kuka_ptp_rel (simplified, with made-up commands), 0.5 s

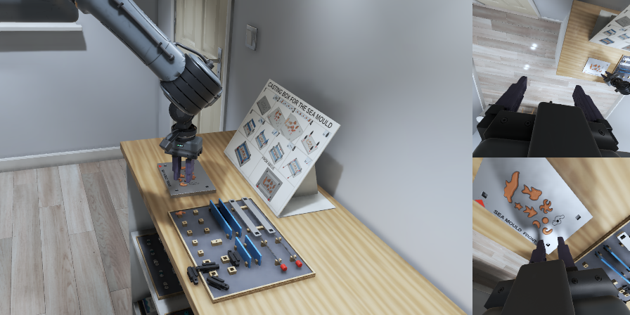R joints 44 28 -86 93 -70 -40 95, 339 -105 55, 0 0 -100, 77 -63 0, 26. L joints 153 49 -142 106 -83 35 131, 440 374 555, 0 0 -100, 0 -100 0, 94. Torso joints 726. Base. Camera -6 -1152 665, 39 81 -44, 91 -40 8

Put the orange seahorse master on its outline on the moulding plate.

R: PTP_REL {A1 -5.80, A2 17.18, A3 4.49, A4 11.69, A5 4.30, A6 -0.25, A7 18.49}
L: PTP_REL {A1 -0.01, A2 0.02, A3 -0.05, A4 -0.03, A5 0.00, A6 -0.07, A7 -0.07}
